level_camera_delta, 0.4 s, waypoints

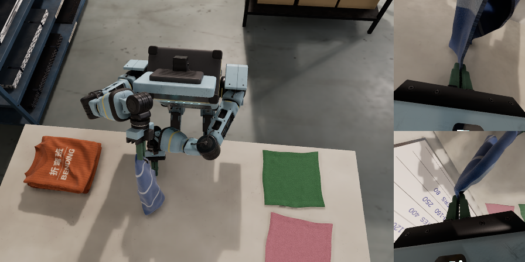R -237 1074 447, -7 77 -64, 39 61 69, 4. L -253 1512 533, 2 59 -81, -100 -1 -3, 3. Base. Camera 2418, -2 89 46, 100 3 0

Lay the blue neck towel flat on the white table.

R470525522510493503496 L593444480512540472497 B500500500
